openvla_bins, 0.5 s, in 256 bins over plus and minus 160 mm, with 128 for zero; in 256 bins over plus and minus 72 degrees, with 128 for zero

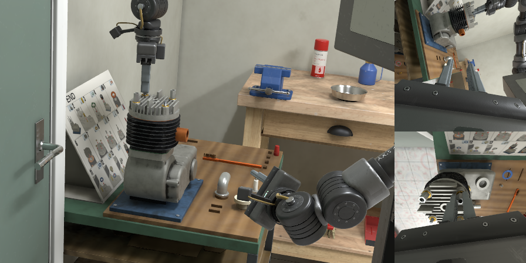R -134 -115 1693, -8 95 31, -3 -31 95, 12. L 112 108 1362, -35 -23 91, 53 -84 0, 30. Base. Camera 1542, 8 -95 -31

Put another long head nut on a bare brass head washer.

128 128 128 128 129 128 51 128 128 128 128 128 128 69 128 128 128
